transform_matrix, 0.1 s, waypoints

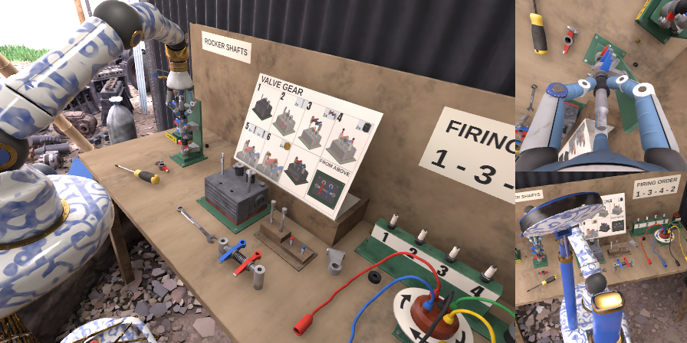R 594 277 206, 1 1 -100, 100 1 1, 19, tips 0 -17 146, 15 9 146, -15 9 146. Base. Camera 85 -620 609, 61 58 -54, 72 -69 7
matrix: -0.006 1.000 0.010 0.594 1.000 0.006 0.005 0.277 0.005 0.010 -1.000 0.206; gripper: 0.019; thumb: 0.000 -0.017 0.146; index: 0.015 0.009 0.146; middle: -0.015 0.009 0.146
base: 0.000 0.000 0.000

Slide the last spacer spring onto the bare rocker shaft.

matrix: -0.021 1.000 0.007 0.594 1.000 0.021 0.007 0.277 0.007 0.007 -1.000 0.192; gripper: 0.004; thumb: 0.000 -0.004 0.140; index: -0.001 -0.001 0.137; middle: 0.001 -0.001 0.137
